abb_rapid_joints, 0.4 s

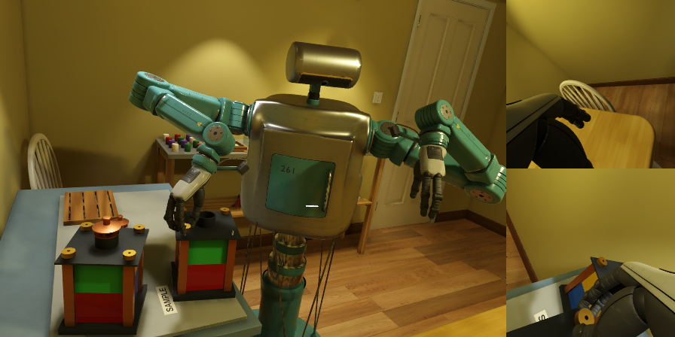R joints 121 49 -118 122 61 -83 108, 496 -251 990, 0 0 -100, 86 -51 -1, 17, tips 14 29 125, 25 60 126, 6 62 125. L joints 61 65 -17 143 76 -110 58, 379 285 1100, 0 0 -100, -100 0 0, 96, tips 15 12 123, 21 -106 124, 4 -106 125. Torso joints 288. Base. Camera 1240 -11 1384, -95 -12 -29, -16 98 11
T_ROB_R: MoveAbsJ [121.4,48.8,-117.9,122.4,61.3,-82.6,107.6], vmax, fine, tool0;
T_ROB_R: g_MoveTo 16.8;
T_ROB_R: Set_thumb [14.5,29.4,124.5];
T_ROB_R: Set_index [24.8,60.2,126.2];
T_ROB_R: Set_middle [6.0,62.3,124.9];
T_ROB_L: MoveAbsJ [61.3,64.9,-16.9,143.2,75.8,-109.6,57.9], vmax, fine, tool0;
T_ROB_L: g_MoveTo 96.0;
T_ROB_L: Set_thumb [15.1,12.0,123.1];
T_ROB_L: Set_index [21.2,-105.7,124.2];
T_ROB_L: Set_middle [4.1,-106.2,125.3];
Set_torso [287.9];
Set_base [0.0,0.0,0.0];

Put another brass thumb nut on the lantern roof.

T_ROB_R: MoveAbsJ [121.0,48.2,-119.4,122.3,60.3,-81.5,108.7], vmax, fine, tool0;
T_ROB_R: g_MoveTo 2.1;
T_ROB_R: Set_thumb [16.4,41.2,121.6];
T_ROB_R: Set_index [23.1,52.6,124.0];
T_ROB_R: Set_middle [5.9,58.4,123.3];
T_ROB_L: MoveAbsJ [61.0,65.0,-16.9,143.2,75.6,-109.4,57.9], vmax, fine, tool0;
Set_torso [288.8];
Set_base [-0.2,-0.2,0.0];
